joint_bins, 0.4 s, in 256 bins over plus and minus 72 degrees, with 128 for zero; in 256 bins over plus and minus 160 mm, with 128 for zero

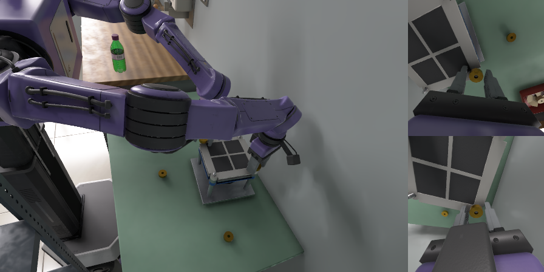R joints 101 36 56 63 -44 -83 -70, 626 -311 151, 0 0 -100, 91 42 0, 40. L joints 94 -24 65 44 -42 -89 148, 491 -175 150, 0 0 -100, -85 53 0, 40. Torso joints 816. Base. Camera 288 -655 696, 27 64 -71, 96 -27 13

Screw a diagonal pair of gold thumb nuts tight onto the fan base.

128 128 128 128 128 128 128 0 128 129 128 129 128 129 128 0 128 128 128 128
